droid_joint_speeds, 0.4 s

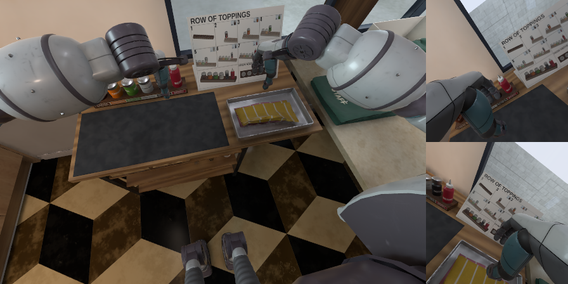R joints 51 62 -33 127 42 -79 48, 627 -300 957, 0 -1 -100, 100 0 0, 63, tips 22 16 154, 34 100 155, 10 100 155. L joints 92 42 -80 124 37 -88 80, 651 57 966, 3 0 -100, -100 -1 -3, 58, tips 22 -19 153, 34 -97 155, 9 -98 154. Torso joints 480. Base. Camera 176 -13 1421, 43 -9 -90, -21 -98 0

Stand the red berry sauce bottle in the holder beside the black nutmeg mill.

[0.00, 0.00, 0.00, 0.00, 0.00, 0.00, 0.00, 0.47, 0.000, 0.000, 0.000, 0.000, 0.000, 0.000, 0.000, 0.000, 0.000, -0.02, 0.04, 0.01, 0.11, 0.01, -0.06, 0.04, 0.51, 0.000, 0.000, 0.000, 0.000, 0.000, 0.000, 0.000, 0.000, 0.000, 0.000, 0.000, 0.000, 0.000]
